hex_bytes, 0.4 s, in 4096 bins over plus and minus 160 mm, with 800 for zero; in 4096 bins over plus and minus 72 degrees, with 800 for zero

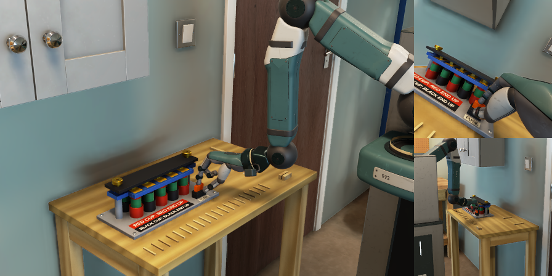R 1 578 1172, -53 84 4, -67 -45 59, 4, tips 15 33 125, 15 60 125, 6 43 74. Base. Camera 628, 1 35 93, 100 -2 0

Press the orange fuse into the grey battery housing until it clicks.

8A07B26248947E0802BAB7FD7248017FC8FF815800800800800800800
